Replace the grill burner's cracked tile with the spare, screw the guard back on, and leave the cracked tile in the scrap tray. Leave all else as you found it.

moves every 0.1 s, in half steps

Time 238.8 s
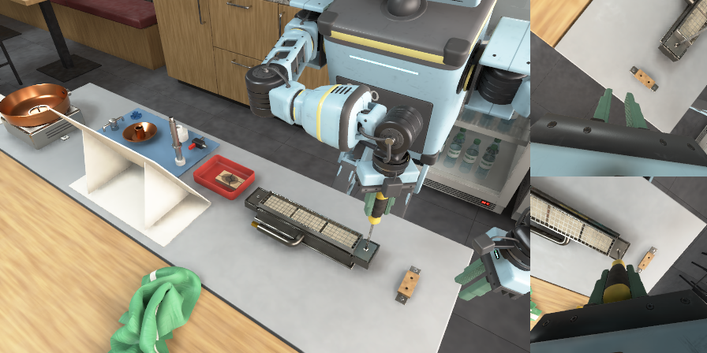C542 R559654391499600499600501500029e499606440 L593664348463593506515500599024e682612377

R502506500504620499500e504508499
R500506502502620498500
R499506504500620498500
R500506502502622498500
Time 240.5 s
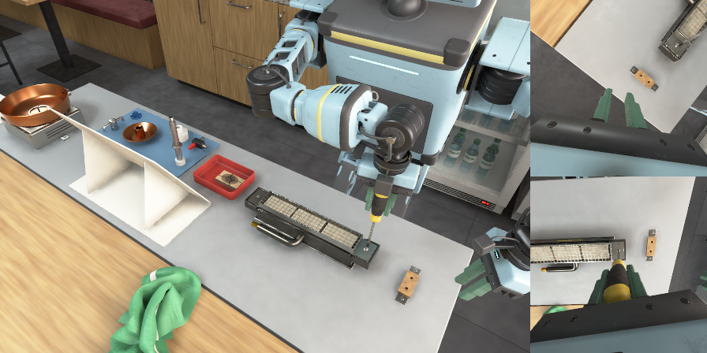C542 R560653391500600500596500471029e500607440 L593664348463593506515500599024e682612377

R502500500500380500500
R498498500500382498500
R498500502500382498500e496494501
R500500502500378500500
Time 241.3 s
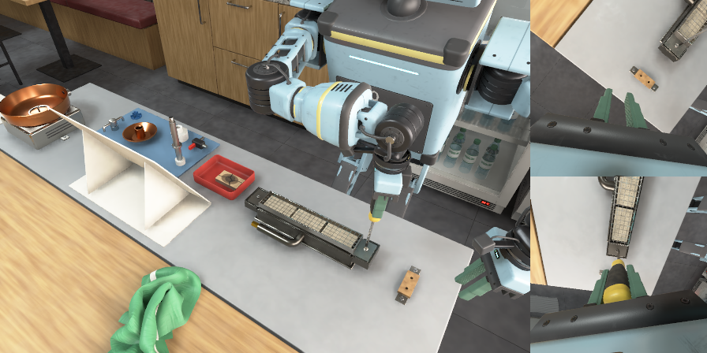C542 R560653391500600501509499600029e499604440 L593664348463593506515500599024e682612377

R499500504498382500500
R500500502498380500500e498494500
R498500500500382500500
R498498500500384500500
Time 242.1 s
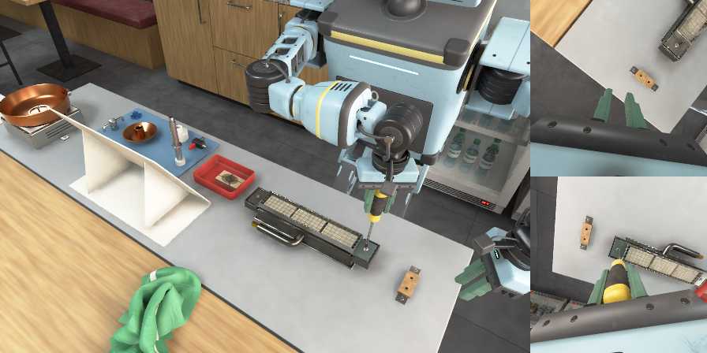C542 R559653391500600501400500491029e499604440 L593664348463593506515500599024e682612377

R500504500498424500500e500496500
R500512500500472500500
R500510500500532500500
R500506502500582500500
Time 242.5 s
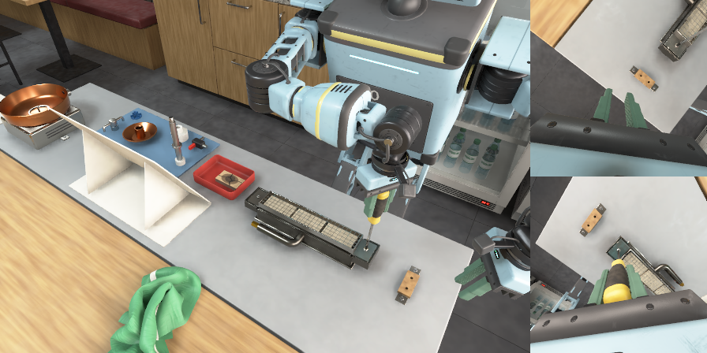C542 R559655391500600500405500468029e499604440 L593664348463593506515500599024e682612377

R500502500502610500500
R500502500502620500500e502502498
R502504500502620502500
R502504502502616502500
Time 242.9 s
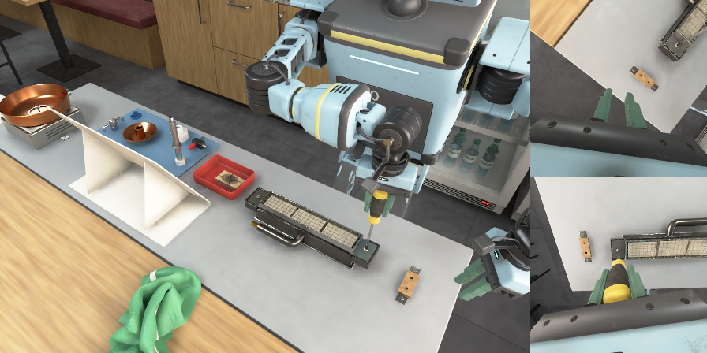C542 R560655391500600500413500549029e499605440 L593664348463593506515500599024e682612377

R502504502502616502500e500502500
R500504502502616500500
R500504502502618500500
R500504500504620501500
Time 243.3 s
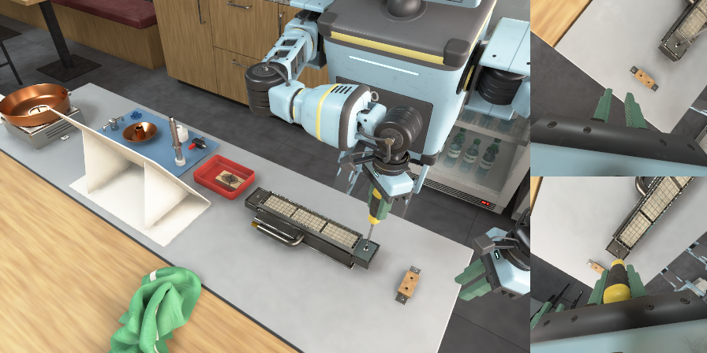C542 R560655391500600499481501598029e499605440 L593664348463593506515500599024e682612377

R500504502504620501500e504504499
R500504502504618501500
R500504502504618501500
R502504502504620501500
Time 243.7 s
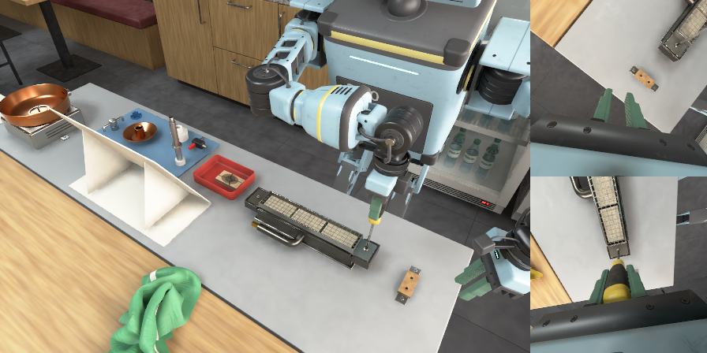C542 R560655391500600499564501577029e500606440 L593664348463593506515500599024e682612377

R500504502504620499500e502506500
R499504504502618498500
R499504504502618498500
R500504502504620499500
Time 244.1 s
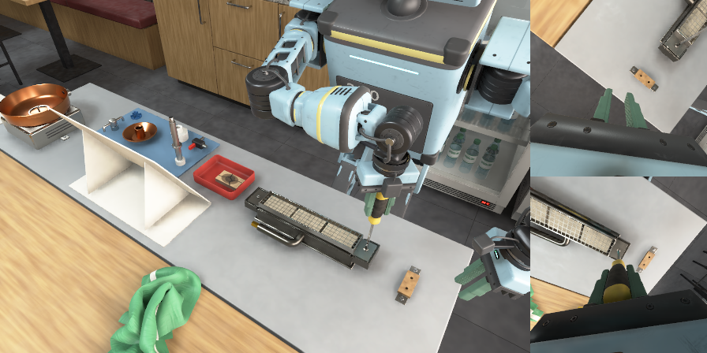C542 R559655391499600498600501498029e500608440 L593664348463593506515500599024e682612377

R502504500504620499500e504508499
R501504504502620498500
R500504502502620498500
R500504502502620498500
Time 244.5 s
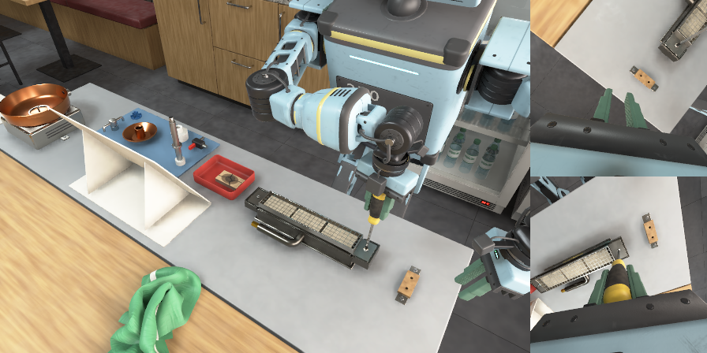C542 R559655391499600499562500421029e500610440 L593664348463593506515500599024e682612377

R502500502502590498500e502504500
R502492500502542498500
R502488500502480498500e496472499
R502492500500422498500e496468497
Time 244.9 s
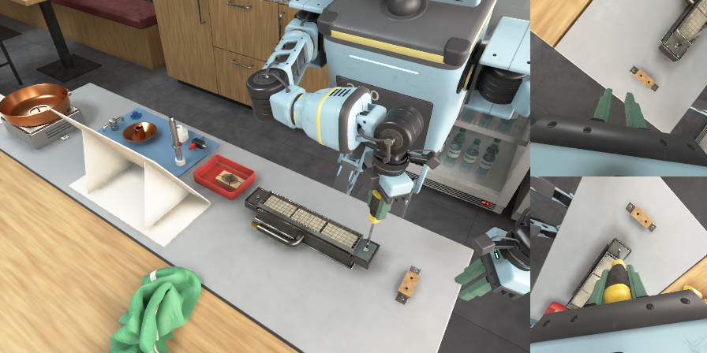C542 R559653391500600501533501406029e500608440 L593664348463593506515500599024e682612377

R502496502498390500500e496478499
R502498502498380500500
R500500498500380498500
R498500500500382498500e500494500
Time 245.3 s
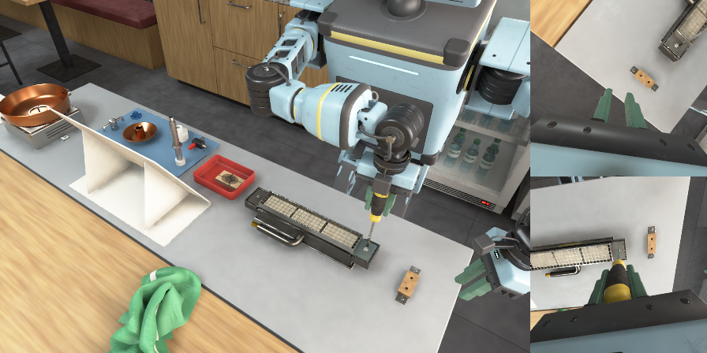C542 R560653391500600500593500463029e500605440 L593664348463593506515500599024e682612377

R502500500500382500500
R502498500500380500500
R502500502500380500500
R502500500500380500500e495494503
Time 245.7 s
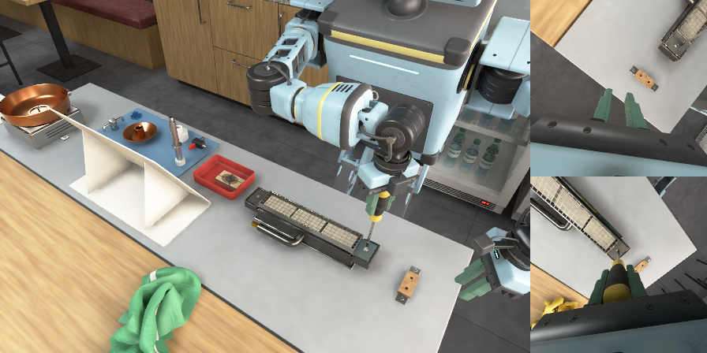C542 R560653391500600500588500548029e500605440 L593664348463593506515500599024e682612377

R500500500500380500500
R500498502500380500500
R498498500500380498500e495494503
R496500499500380498500
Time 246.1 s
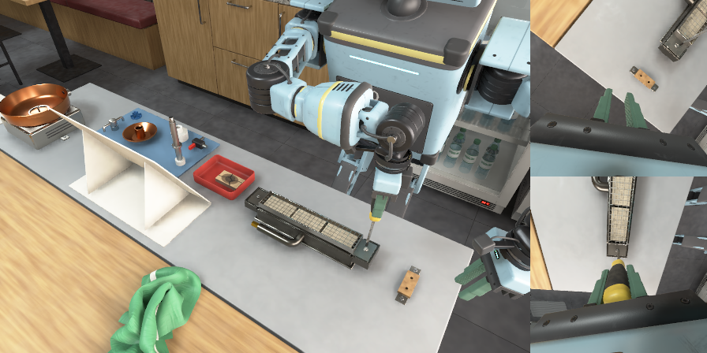C542 R560653391500600501518500598029e500604440 L593664348463593506515500599024e682612377

R496500501498380498500
R499500504498380500500
R500498500500382500500e500492500
R502498500500386500500
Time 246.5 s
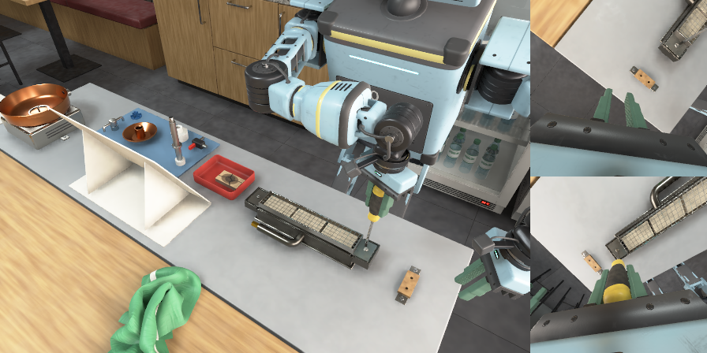C542 R559653391500600500435499576029e499603440 L592664348463593506515500599024e682612377

R498500498500384498500
R498500498500382498500e498498502
R500500502498382500500
R500500500498384500500
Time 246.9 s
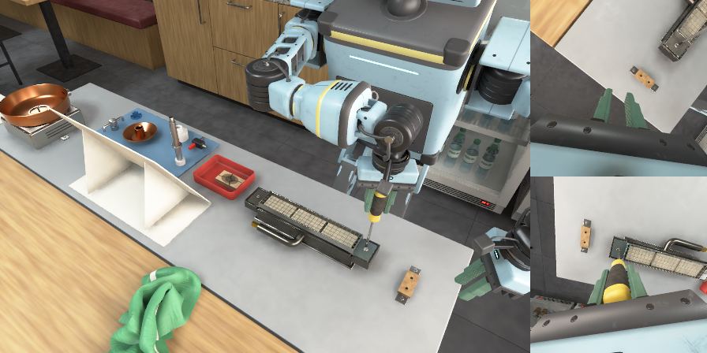C542 R559653391500600500400500500029e499603440 L592664348463593506515500599024e682612377

R500500498500408500500
R498500500500452498500
R498500500
R500500500500498500500
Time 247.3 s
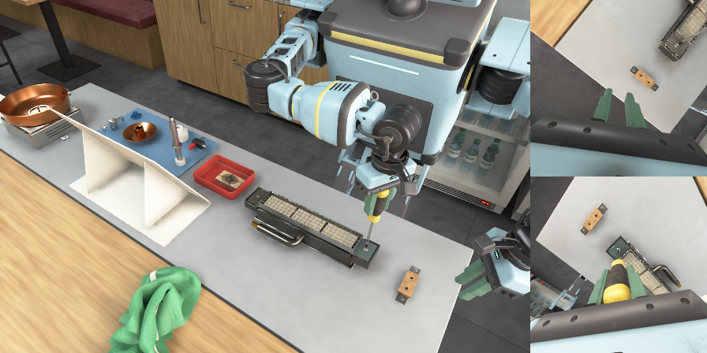C542 R559653391500600500409500458029e498603440 L593664348463593506515500599024e682612377

hold
R502502500
R500510500e500498500
R500512500500522500500
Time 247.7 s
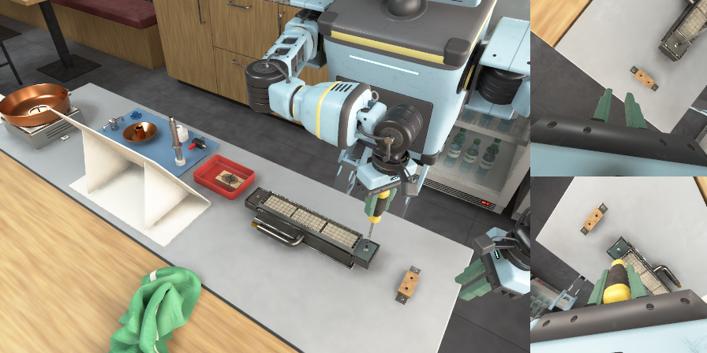C542 R559654391500600500409500458029e499603440 L593664348463593506515500599024e682612377

R498506502500566500500
R500504500502600500500
R500502502502614500500e502500498
R502502502502618502500
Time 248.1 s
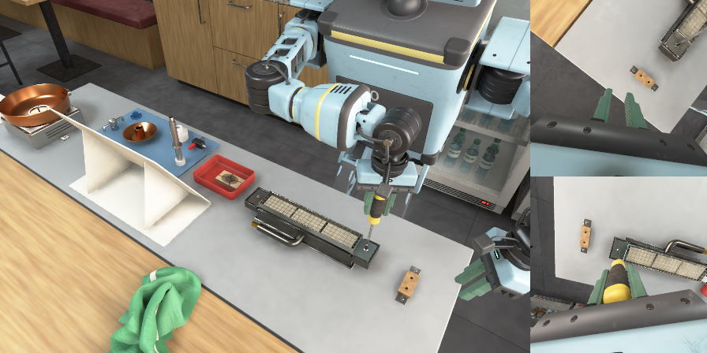C542 R559655391500600500402500520029e499604440 L593664348463593506515500599024e682612377

R502502502502618502500
R502502502502616502500
R500504502502618500500e502502498
R500504500504618501500
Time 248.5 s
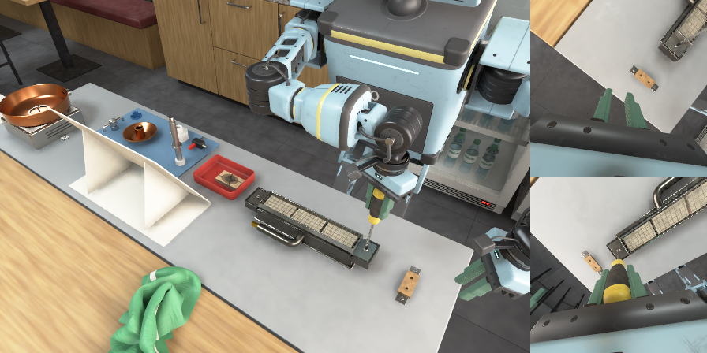C542 R560655391500600499452501588029e499604440 L593664348463593506515500599024e682612377

R500504500504620501500
R500504502504620501500
R501504504502622500500e502502498
R502504502504620501500
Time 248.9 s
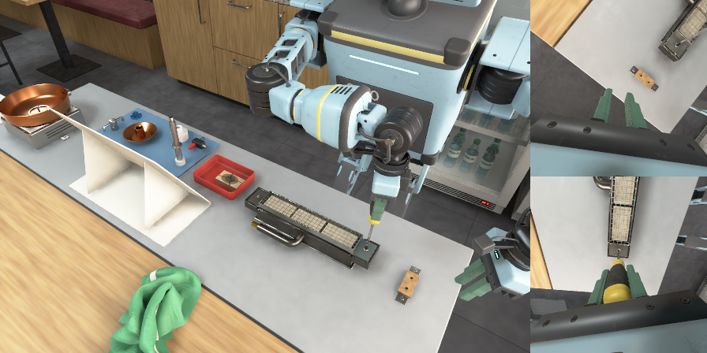C542 R560655391500600498538502592029e499605440 L593664348463593506515500599024e682612377

R500504502504618499500
R500504502504620499500
R500504502504622499500e502504498
R500504502504620499500
